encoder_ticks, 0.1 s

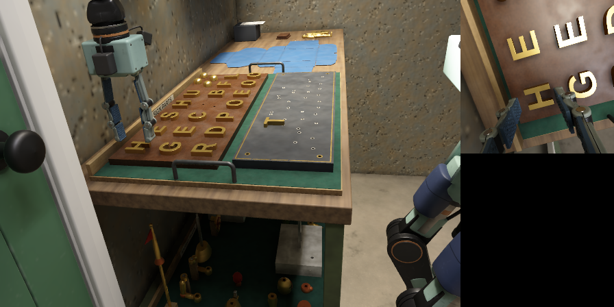R joints -6 74 29 31 -28 79 -68, 714 161 919, 0 0 -100, -100 2 0, 55. Torso joints 396. Base. Camera 327 777 1202, 26 -85 -46, -96 -24 -9
1977,2894,2373,2395,1727,2942,1269,55,396,0,0,2048

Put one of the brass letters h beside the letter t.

1977,2897,2372,2396,1727,2939,1270,55,396,0,0,2048
